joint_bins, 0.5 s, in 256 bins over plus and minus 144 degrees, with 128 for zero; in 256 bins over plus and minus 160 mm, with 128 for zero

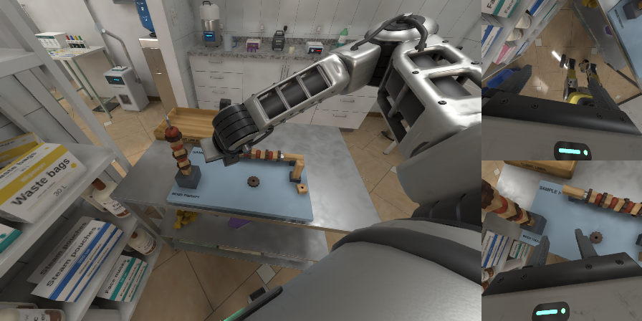R joints 103 40 -113 129 -127 77 101, 436 -133 216, 57 -4 -82, -6 -100 0, 51. L joints -6 124 35 120 133 -93 44, 299 271 421, 0 0 -100, 0 -100 0, 110. Torso joints 451. Head -26 47. Camera 112 -35 544, 62 -30 -73, -44 -90 0

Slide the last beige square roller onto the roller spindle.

124 147 121 134 122 124 124 118 128 128 128 128 128 128 128 255 129 128 128
